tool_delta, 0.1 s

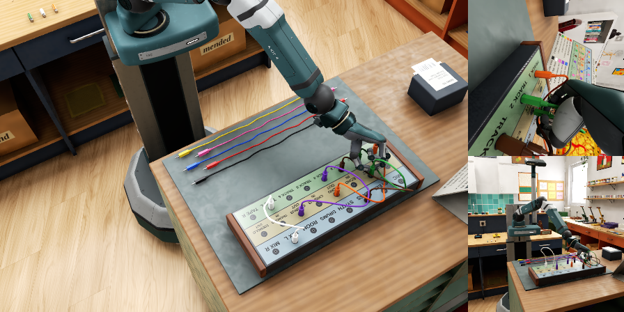R 278 1064 690, 12 67 -73, 99 0 16, 2, tips 16 34 107, 18 57 109, 6 45 62. Base. Camera 1147, -6 81 58, 100 7 0

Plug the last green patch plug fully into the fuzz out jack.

R503499503500500500498t503512494i503488493m500500501 B500500500
